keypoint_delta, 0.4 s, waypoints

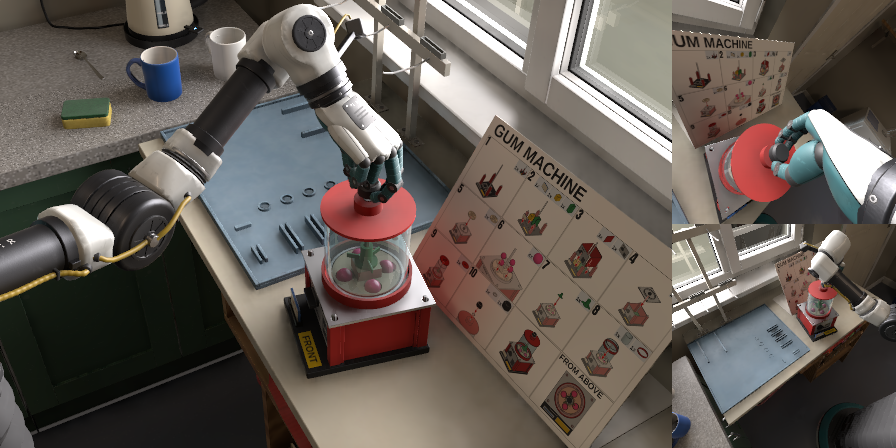R 47 686 855, -2 100 1, 82 2 -57, 22, tips 14 26 124, 24 63 126, 6 62 125, -10 42 56, -22 41 51. Base. Camera 969, 0 66 75, 100 0 0

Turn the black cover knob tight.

R499501500516500495484499505t503520494i497487496m500491496r500501499l500501499 B500500500
